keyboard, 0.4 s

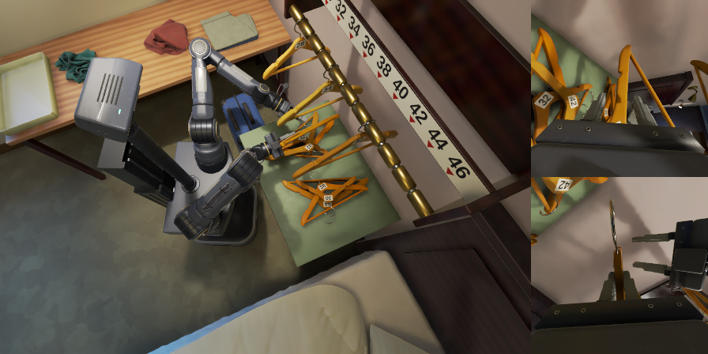R 83 1007 530, 91 -7 42, -40 -46 79, 14. L 130 1001 610, 85 32 -41, 10 -87 -48, 50. Base. Camera 1966, -4 95 32, 100 4 0

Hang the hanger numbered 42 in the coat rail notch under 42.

R> d5 r11 s25 i12 e2 j6 x14 L> a14 f13 s2 i3 q1
